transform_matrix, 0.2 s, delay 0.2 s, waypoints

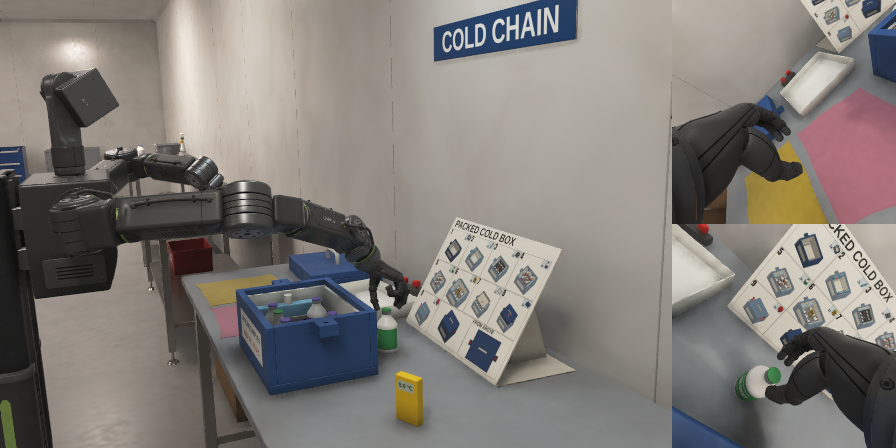R 698 -179 111, 0 0 -100, 100 1 0, 38, tips 13 14 105, 20 64 105, 5 65 106, -8 33 56, -18 33 50. L 462 267 223, 0 0 -100, -100 0 0, 39, tips 12 -14 105, 20 -65 105, 5 -66 105, -8 -34 55, -18 -33 50. Base. Camera 129 -1454 563, 33 93 -18, 94 -34 -4
right matrix: -0.009 1.000 -0.004 0.698 1.000 0.009 0.001 -0.179 0.001 -0.004 -1.000 0.111; gripper: 0.038; thumb: 0.013 0.014 0.105; index: 0.020 0.064 0.105; middle: 0.005 0.065 0.106; ring: -0.008 0.033 0.056; little: -0.018 0.033 0.050
left matrix: 0.004 -1.000 -0.003 0.462 -1.000 -0.004 0.000 0.267 0.000 0.003 -1.000 0.223; gripper: 0.039; thumb: 0.012 -0.014 0.105; index: 0.020 -0.065 0.105; middle: 0.005 -0.066 0.105; ring: -0.008 -0.034 0.055; little: -0.018 -0.033 0.050
base: 0.000 0.000 0.000

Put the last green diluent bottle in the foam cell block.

right matrix: -0.009 1.000 0.001 0.698 1.000 0.009 0.001 -0.179 0.001 0.001 -1.000 0.100; thumb: 0.013 0.015 0.105; middle: 0.005 0.064 0.106; ring: -0.008 0.034 0.054; little: -0.018 0.033 0.049
left matrix: 0.004 -1.000 -0.003 0.462 -1.000 -0.004 0.002 0.267 -0.002 0.003 -1.000 0.223; thumb: 0.012 -0.013 0.105
base: 0.000 0.001 0.001
